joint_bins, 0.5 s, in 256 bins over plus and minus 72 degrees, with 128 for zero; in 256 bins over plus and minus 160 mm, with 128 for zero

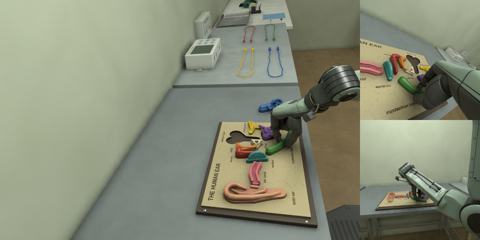R joints -37 -10 124 -41 -103 69, 426 98 42, 4 -3 -100, 70 -71 5, 4, tips 20 40 148, 21 72 150, 8 54 76, -13 51 67. Torso joints 715. Camera 547 853 583, 22 -84 -50, -97 -17 -14

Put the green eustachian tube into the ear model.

128 128 128 128 128 128 19 128 123 128 127 133 128 128 128 128 128 128 128 128
